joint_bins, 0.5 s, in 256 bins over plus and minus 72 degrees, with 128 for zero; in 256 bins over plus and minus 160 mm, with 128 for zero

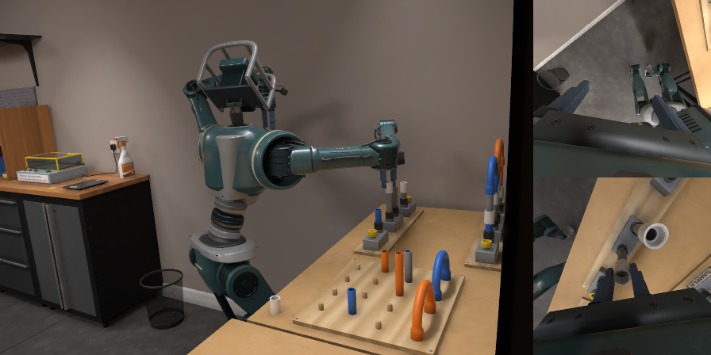R joints 87 27 -79 74 -95 99 -27, 555 -152 182, 0 -1 -100, 96 -29 0, 27. L joints 0 132 34 114 142 -96 25, 302 269 412, 0 -1 -100, -27 -96 1, 110. Torso joints 393. Base. Camera -625 -1344 585, 48 85 -21, 86 -50 -8

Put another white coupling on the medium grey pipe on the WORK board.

126 128 127 128 127 126 128 0 128 128 128 128 128 128 128 255 128 128 128 128
